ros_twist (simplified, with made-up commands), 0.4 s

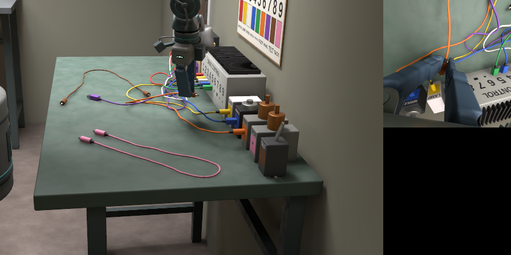R 612 -190 77, 11 11 -99, 67 73 16, 10. Base. Camera 4 -1450 520, 41 84 -36, 90 -43 4

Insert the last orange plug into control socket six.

twist: {linear: {x: 0.118, y: 0.211, z: 0.009}, angular: {x: -0.14, y: 0.09, z: 0.87}}
gripper: {position: 0.000}
cmd_vel: {linear: {x: 0.000, y: 0.000}, angular: {z: 0.000}}
